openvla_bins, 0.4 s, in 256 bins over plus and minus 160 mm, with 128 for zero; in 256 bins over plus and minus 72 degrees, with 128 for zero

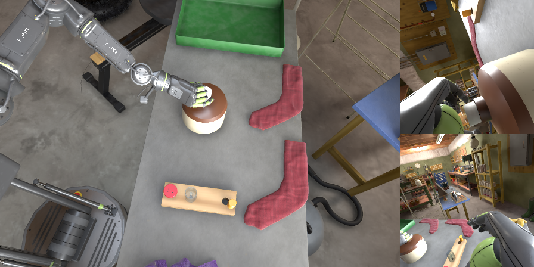R -201 242 473, 17 -42 89, 98 10 -14, 96, tips 15 -12 123, 21 106 124, 4 106 125, -13 107 122, -28 104 102. L 15 -140 921, 75 -24 62, -54 -77 35, 35, tips 15 -12 124, 15 -81 125, 6 -44 74, -10 -40 64, -21 -39 59. Base. Camera 935, 4 -43 -90

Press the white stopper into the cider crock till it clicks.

128 128 128 128 128 128 255 128 128 128 128 128 128 128 128 128 128 128 128 128 128 128 123 111 113 118 113 135 94 128 128 128 128 128 128 128 128 129 128 128 129 128 128 129 128 128 128
